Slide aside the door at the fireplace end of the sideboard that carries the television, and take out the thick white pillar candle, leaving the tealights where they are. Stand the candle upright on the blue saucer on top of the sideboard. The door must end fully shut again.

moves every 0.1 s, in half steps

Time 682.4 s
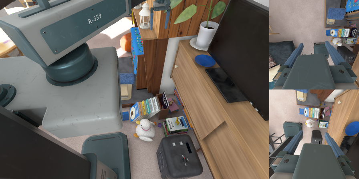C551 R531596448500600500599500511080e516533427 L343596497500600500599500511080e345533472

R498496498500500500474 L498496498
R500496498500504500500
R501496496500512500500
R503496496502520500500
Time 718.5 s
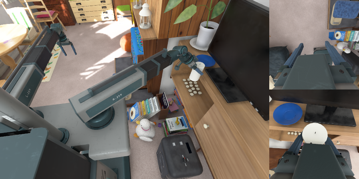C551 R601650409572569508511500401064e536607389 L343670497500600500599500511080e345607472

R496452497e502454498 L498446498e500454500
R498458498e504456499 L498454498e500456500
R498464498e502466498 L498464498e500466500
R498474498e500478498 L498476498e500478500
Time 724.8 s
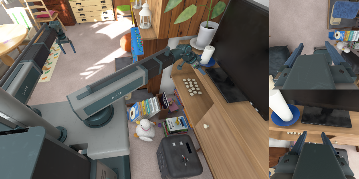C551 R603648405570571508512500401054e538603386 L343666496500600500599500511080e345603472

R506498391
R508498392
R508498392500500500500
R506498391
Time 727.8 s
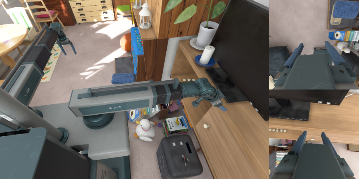C551 R608653341569572508511500401054e540607333 L343670496500600500599500511080e345607472

R498540500e502540500 L498540500e500540500
R498546500e502544500 L498546500e500544500
R498554498e506546501 L498554498e500546500
R498556498e508546501 L498558498e500546498
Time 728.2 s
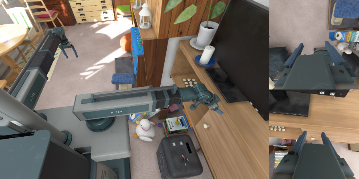C551 R608661341569572508511500401054e540617333 L343678497500600500599500511080e345617472

R498554498e506546501 L498558498e500546500
R500550500e502546500 L498556500e500546500
R500550498e502546500 L498558500e500546500
R498550498e500546500 L500556500e500546500
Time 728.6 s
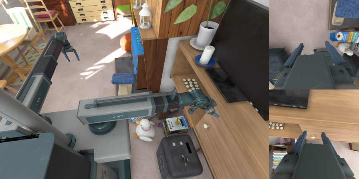C551 R608673341568573508511500401054e541627333 L343689496500600500599500511080e345627472

R498550498e500546500 L500556498e500546498
R498548500e500546500 L500556498e500546498
R500548500e502546500 L498556498e500546498
R498550498e502546500 L498556500e500546500
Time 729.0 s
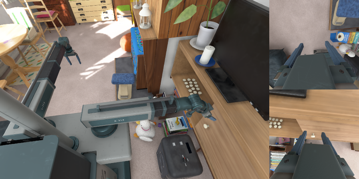C551 R608682341568573508511500401054e541637333 L343699496500600500599500511080e345637472

R498552498e502546500 L498556500e500546500
R498552498e502546500 L498558498e500546500
R500550500e502546500 L498558498e500546498
R500550500e502546500 L500558498e500546500
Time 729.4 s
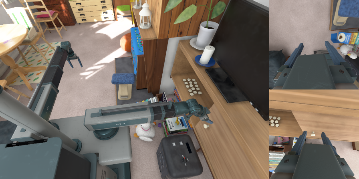C551 R608693341568573508511500401054e541647333 L343709496500600500599500511080e345647472

R498550500e502546500 L500558500e500546500
R498550498e500546500 L500558500e500546500
R498550498e500546500 L498556500e500546500
R500548498e500546500 L498556498e500546498
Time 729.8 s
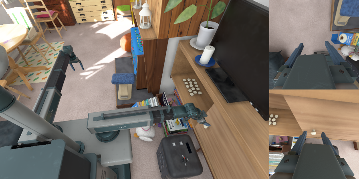C551 R608703341568573508511500401054e541657333 L343719497500600500599500511080e345657472

R500550500e502546500 L498558498e500546498
R498552500e502546500 L500558498e500546500
R498552498e502546500 L500558500e500546500
R498548498e500546500 L500556500e500546500
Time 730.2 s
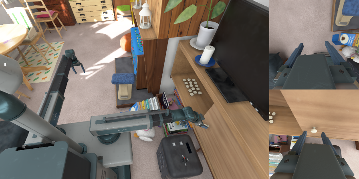C551 R608713341568573508511500401054e541667333 L343729496500600500599500511080e345667472

R500548498e500546500 L498556500e500546500
R498550500e502546500 L498556498e500546500
R498550500e502546500 L498556498e500546500
R498546500e500546500 L500554500e500546500
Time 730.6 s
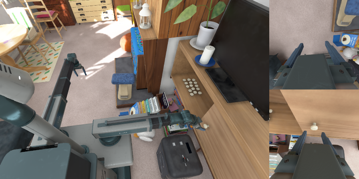C551 R608723341568573508511500401054e541677333 L343739496500600500599500511080e345677472

R500542498e496546499 L500548500e500546500
R500532498e496540499 L500538500e500540500
R498522498e498528500 L498526498e500528498
R498512500e500514500 L498512498e500514498
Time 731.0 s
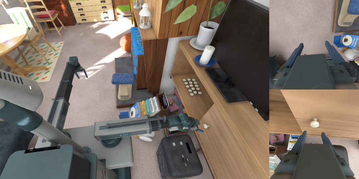C551 R608730341569572508511500401054e540685333 L343747496500600500599500511080e345685472

hold
hold
hold
R516498501 L500498500
R534496502
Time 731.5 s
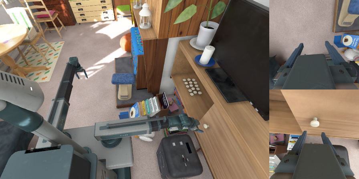C551 R609731341569572508511500401054e541685333 L343748496500600500599500511080e345685472

R542496504500500498500
R538496503
R530496503
R522496502
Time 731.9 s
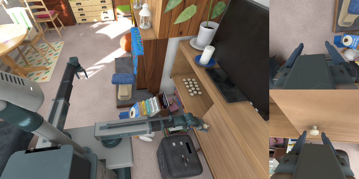C551 R617731342569572508511500401054e549686334 L343748496500600500599500511080e345686472

R512496500
hold
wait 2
R498496500500500500460
R498496500500500500460
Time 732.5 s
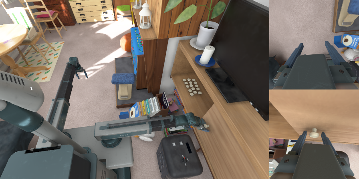C551 R619730342570571508511500401054e550686335 L343748496500600500599500511080e345686472

R498496500500500500460
hold
R500498498500500500460
R500498498500500500463
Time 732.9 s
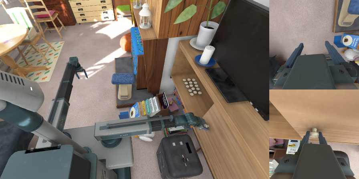C551 R619730342570571508511500401032e550686335 L343748496500600500599500511080e345686472

hold
hold
R499498508
R498498524
R494498544
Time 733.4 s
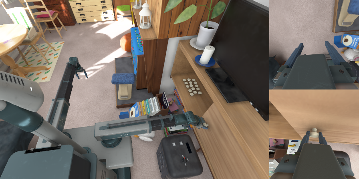C551 R619730344570571508511500401032e550686336 L343748496500600500599500511080e345686472

R493498558
R491498574
R490498588
R488498599
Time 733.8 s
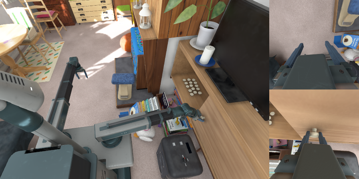C551 R617730361570571507510499401032e549686348 L343748496500600500599500511080e345686472

R489498606
R488498610
R488498612
R488498612
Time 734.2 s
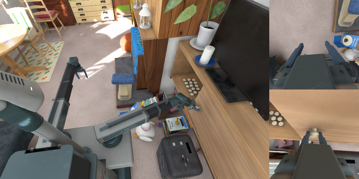C551 R614730384570571506510499401032e547686367 L343748496500600500599500511080e345686472

R488498612
R487498614
R486498611
R486498611
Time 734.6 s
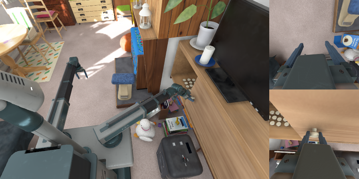C551 R612730404570571507510499401032e546686387 L343748496500600500599500511080e345686472

R486498611
R486498611
R486498611
R486498611
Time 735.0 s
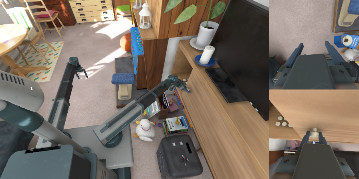C551 R609730427570571507510499401032e546686407 L343748496500600500599500511080e345686472

R486498611
R485498613
R486498611
R486498611
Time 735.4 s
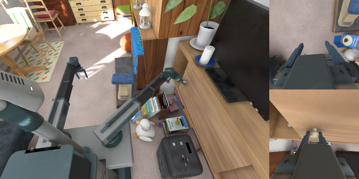C551 R606730454570571507510499401032e545686428 L343748496500600500599500511080e345685472

R486498611
R486498611
R486498609
R487498605
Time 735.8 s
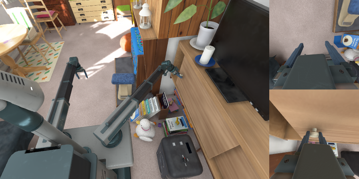C551 R604730474570571507510499401032e544686450 L343748496500600500599500511080e345686472

R486498599
R488498589
R489498581
R489498573
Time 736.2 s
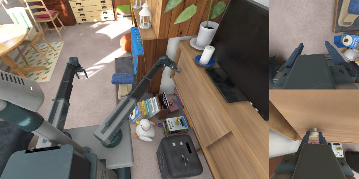C551 R601730495570571507510499401032e543686468 L343748496500600500599500511080e345686472

R490498563
R490498553
R492498545
R493498537
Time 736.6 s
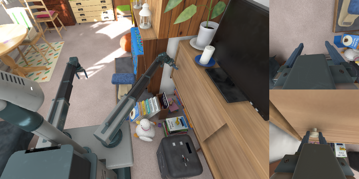C551 R600730506570571507511499401032e542686479 L343748496500600500599500511080e345686472

R493498529
R494498519
hold
R497498506502498500500
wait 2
R497498506502498500522
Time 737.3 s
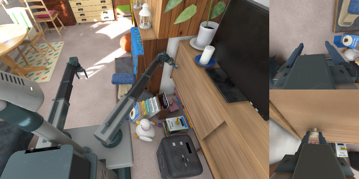C551 R600730508570571507510499401032e542686483 L343748496500600500599500511080e345686472

hold
hold
hold
R500496500
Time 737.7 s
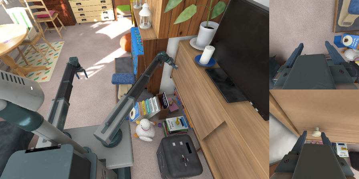C551 R599731510570571508511500401054e541686483 L343749497500600500599500511080e345686472

hold
R489496494 L498496498
R469496494
R447494492
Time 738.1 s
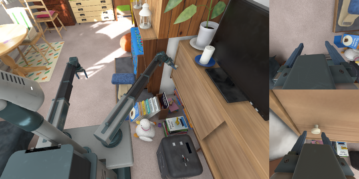C551 R596731509570571508511500401054e539686482 L343748496500600500599500511080e345686472

R433494490
R428494491500500500526 L500496500
R434496492
R444496494
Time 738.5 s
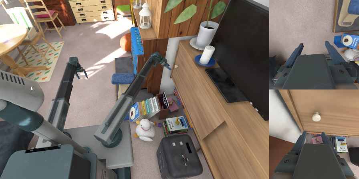C551 R581731507570571508511500401054e527686480 L343748497500600500599500511080e345686472

R452496493
R467496494 L500496498
R484496497
hold
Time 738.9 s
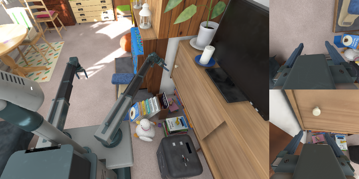C551 R576731506570571508511500401080e521686479 L343748496500600500599500511080e345686472

hold
hold
hold
hold
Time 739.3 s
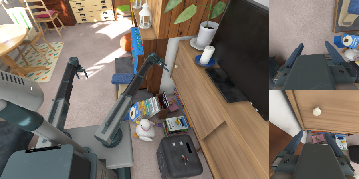C551 R576731506570571508511500401080e521686479 L343748496500600500599500511080e345686472

hold
R500494498
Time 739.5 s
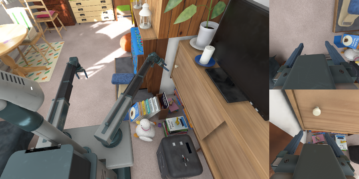C551 R576731506570571508511500401080e521686479 L343748496500600500599500511080e345686472

hold
hold
hold
hold
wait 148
done
